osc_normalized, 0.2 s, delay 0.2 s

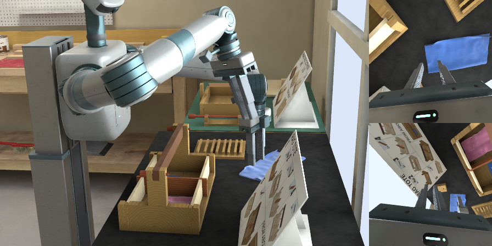R 562 -298 1143, 31 0 -95, -67 71 -22, 18. L 580 -3 894, 3 4 -100, 50 86 5, 47. Base. Camera 597 -1639 1559, -15 94 -31, 99 15 -3

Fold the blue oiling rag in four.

[0.000, 0.000, 0.000, 0.000, 0.000, 0.000, 0.72, -0.005, -0.001, -0.068, 0.000, 0.000, 0.000, 0.26, 0.000, 0.000, 0.000]
